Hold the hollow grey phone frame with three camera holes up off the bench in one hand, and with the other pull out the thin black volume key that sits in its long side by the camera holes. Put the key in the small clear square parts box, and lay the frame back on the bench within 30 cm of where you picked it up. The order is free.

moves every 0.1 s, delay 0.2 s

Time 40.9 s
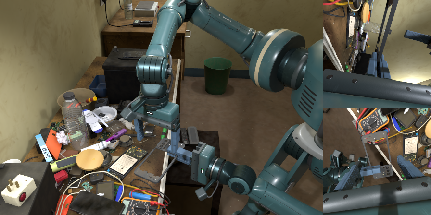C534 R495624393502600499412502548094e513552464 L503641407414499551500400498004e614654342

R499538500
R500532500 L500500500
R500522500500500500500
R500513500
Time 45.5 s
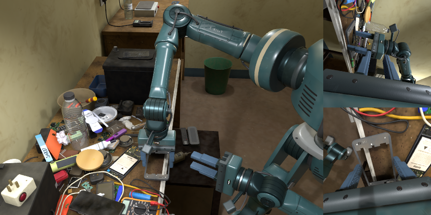C534 R494668415501600500400501505077e509569475 L519642397414499551500400498030e632661337

hold
L500500500
hold
R500501500500501500515
hold
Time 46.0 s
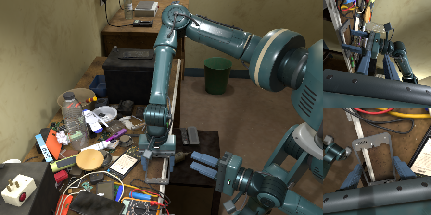C534 R494672415500600500400500505077e508568471 L519642397414499551500400498030e632661337

hold
hold
R500498500
R500488500
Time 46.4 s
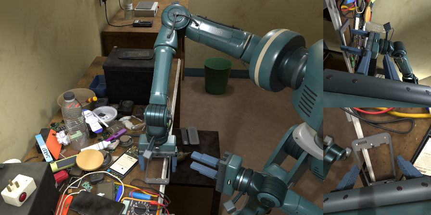C534 R494672415500600500400500506091e508568471 L519642397414499551500400498030e632661337

R500476500
R500466500
R500460500
R500455500
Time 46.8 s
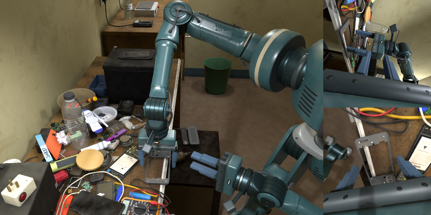C534 R494665416500600500400500506092e510566473 L519642397414499551500400498030e632661337

R500456500
R500473500
R500492500
hold
